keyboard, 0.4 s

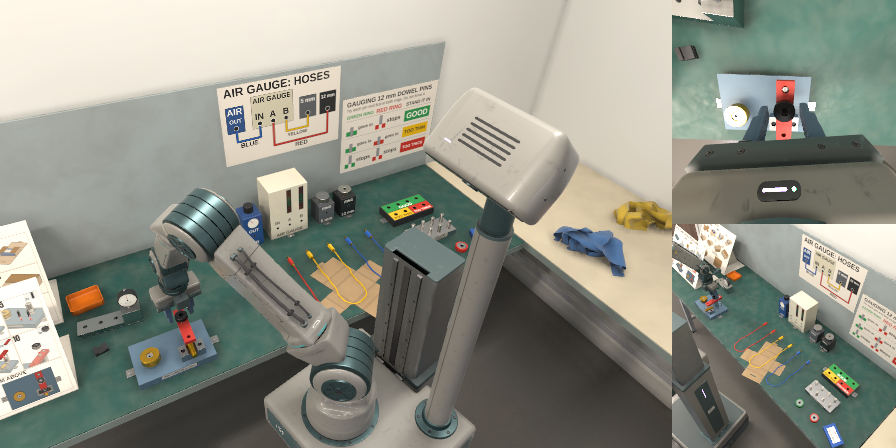R -372 982 826, -9 99 13, 80 0 60, 44. Base. Camera 1908, 2 63 77, 100 -3 0

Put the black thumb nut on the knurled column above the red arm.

> r3 k6 l4
